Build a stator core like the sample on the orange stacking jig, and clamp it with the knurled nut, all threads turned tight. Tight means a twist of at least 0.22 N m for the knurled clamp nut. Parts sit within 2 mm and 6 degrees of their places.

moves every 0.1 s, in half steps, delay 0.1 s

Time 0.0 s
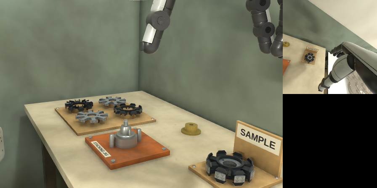C515 R523508346500600501599500512136t521485675i530648677m506649678r482650673l460647646e389423345

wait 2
Ri501500500m501500500r500485502l500497502
Ri503500500m502500500r501441491l502469509
Rm503500500r502417458l509424494
Ri502501500r503433425l510416453
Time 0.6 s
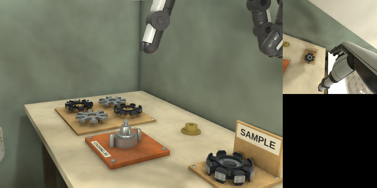C515 R522508346500600501599500512136t521485675i532648677m507649678r483603669l462623654e389423345

Rr502472437l506450436
Rl501488454
R500500500l500502481
Ri501499500r500500497
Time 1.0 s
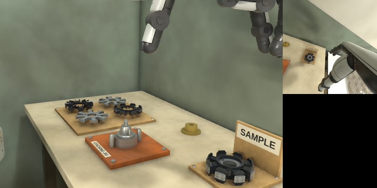C515 R523508346500600501599500512136t521484675i533648677m509649678r485557595l469554589e389423345

R498498501t500506502i501494501m500494500l501501496
R496494505t500511501i500490500m500488500
R487492522500502500500t500511501i500494499m500488500
R473492545500506500500t500511500i500496498m500488500
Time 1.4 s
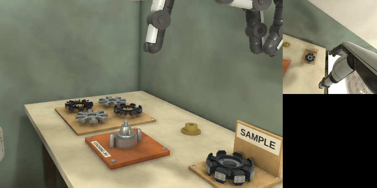C515 R521508348500600501599500511120t522495677i533635679m509638678r486557593l470555585e387424345

R460496567500508500500t500511500i500493499m500488500
R453500585500510500500t500511500i500489500m500489500
R449504593500512500500t500504500i500496500m500495500
R449508595500512500500t500504500i500495500m500497500
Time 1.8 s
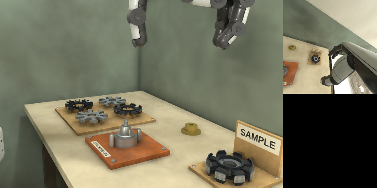C515 R511508366501600500600499503097t522507677i533626678m509625678r486557593l470555585e378426337

R449510593501512502500t500502500i500499500
R449514595501512502500t500508500i500496500m500496500r500501498l501501497
R449516595501512502500t499500500i501500500m500499500r500501500l501500500
R449518593502510503500t500507500i500496500m500496500r500500499l500500499
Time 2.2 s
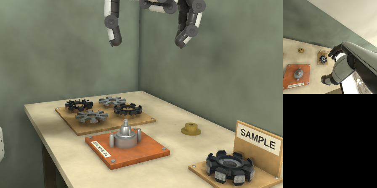C515 R500510387502600499600498493090t521512677i534623678m509622678r486557592l470556583e381427327

R449520593502510503500t500498500i500499500m500501500r500500502l500500501
R449522593502512503500l500500501
R449524593504512505500i500501500
R449526593504512505500i500501500
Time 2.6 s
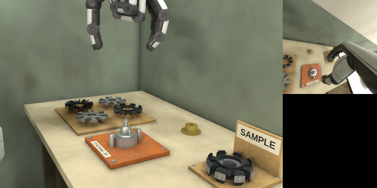C515 R489515408502600500599498484091t521510677i534622678m509623678r486557594l469556585e394424328

R449528593501512504500
R451530594501510504500
R453532590502510503500
R451536589502512503500
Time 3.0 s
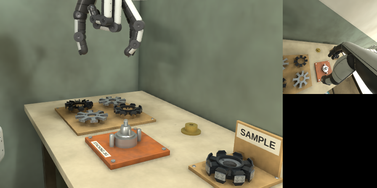C515 R478521428502600500597498475091t521510677i534623678m509623678r486557594l469556585e405422342

R451540589501512504500
R453542585502512506500
R453548585504512505500
R455552581502512503500
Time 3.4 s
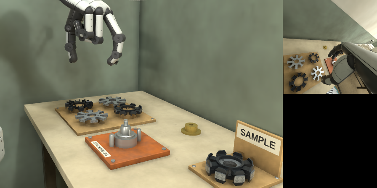C515 R467530448501600500594499466092t521510677i534623678m509623678r486557594l469556585e410424363

R459560575502512503500
R461570571502512503500
R469572556502510503500
R479570538502508503500
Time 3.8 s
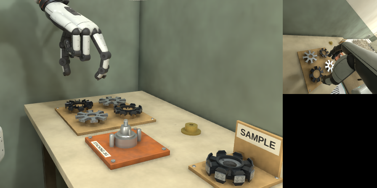C515 R458545464501600499590499457092t521510677i534623678m509623678r486557594l469556585e412431383

R489554518502506503500
R496538505
R502522499
R503512498
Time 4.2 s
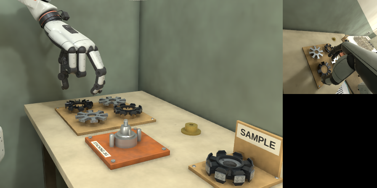C515 R457554466500600500589500455092t521510677i534623678m509623678r486557594l469556585e412435389

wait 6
R499498498
hold
R499498496
hold
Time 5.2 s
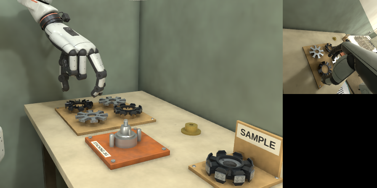C515 R457555466500600500589500455092t521510677i534623678m509623678r486557594l469556585e412435389

R500498497
hold
hold
R499502496
R498506494
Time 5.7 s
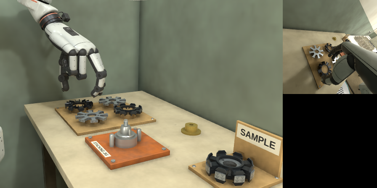C515 R457555466500600500589500455092t521510677i534623678m509623678r486557594l469556585e412435389

R494522492
R493542490499500498500
R494546492
R498536497m500499500
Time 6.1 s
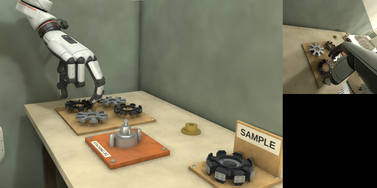C515 R456563465500600499589499455092t521510677i534623678m509623678r486557594l469556585e412437392

R500520497t500505500i500495500m500494500
R500510497t500510500i500490500m500490500
Rt500503500i500499500m500499500r500500499l501500499
Rt500499500i500499500m500499500r501500500l501500500
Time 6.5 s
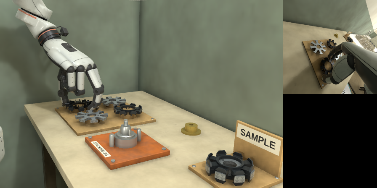C515 R456566465500600500589499455082t521515677i534618678m509618678r486557594l470556585e413438394

Rt500501500i500498500m500498500l500500499
Rt500506500i500495500m500495500r500500497l500500497
Rt500508499i500496499m500495499r499500496l501500496
Rt500508499i500496499r499500496l501501496
Rt500508499m500495499r500500496l501501496
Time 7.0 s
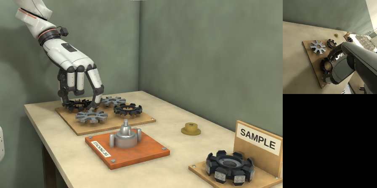C515 R456566465500600500589499455078t521516676i534615678m509615678r486557590l470556581e413438394

Ri499496500r500501496
R500496497r500501496l501501497
R500484497r500501496l500501497
R500470497
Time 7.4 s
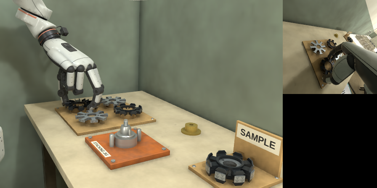C515 R456564464500600500589499455078t521516676i533615678m509615678r486558585l470558576e412437393

R504458492i500496500r500501496l500501497
R510454480500502500500
R523454458500504500500
R539462436500508500500t501509500r499502498l500501499
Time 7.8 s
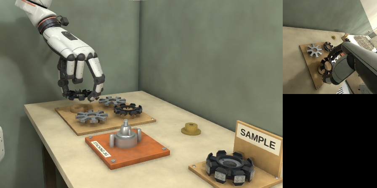C515 R458555460500600500589500454078t521516676i534615678m509615678r486558581l469559573e413433385

R550468420500510500500
R551476415500510500500
R551482412500510500500
R551488412497508500500
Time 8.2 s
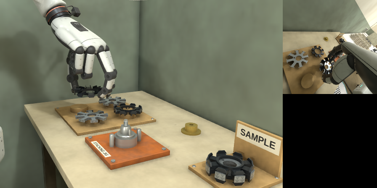C515 R469550442499600501585501448078t521516677i534615678m509615678r486560580l469560573e414427372

R553490411497510500500
R553492411499510498500
R553496411498510497500
R553500411498510497500
